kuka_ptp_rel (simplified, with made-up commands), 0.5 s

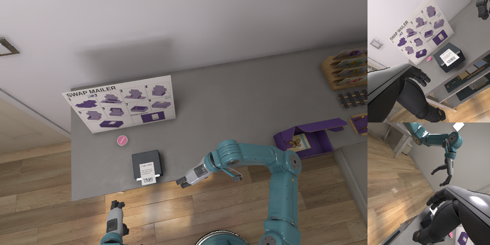R joints 42 73 0 122 103 -79 -23, 454 -304 967, 15 5 -99, 50 86 12, 67, tips 15 5 124, 21 88 125, 4 88 125. L joints 92 5 -54 83 54 -88 24, 595 -53 956, 0 0 -100, -76 64 0, 73, tips 15 -3 125, 21 -92 126, 4 -91 125. Torso joints 169. Base. Camera 432 -204 1812, 19 -31 -93, -86 -52 0

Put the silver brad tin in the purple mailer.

R: PTP_REL {A1 -10.51, A2 -1.66, A3 11.84, A4 -22.27, A5 2.35, A6 1.74, A7 6.97}
R: GRIP(67.9)
L: PTP_REL {A1 3.55, A2 -4.47, A3 0.37, A4 -10.46, A5 0.33, A6 2.41, A7 -4.20}
L: GRIP(63.0)
L: SET_thumb({thumb_x 0.0, thumb_y -4.1, thumb_z 0.0})
L: SET_index({index_x -0.1, index_y 2.9, index_z -0.5})
L: SET_middle({middle_x 0.0, middle_y 1.1, middle_z -0.5})
SET_torso({t1 -1.0})
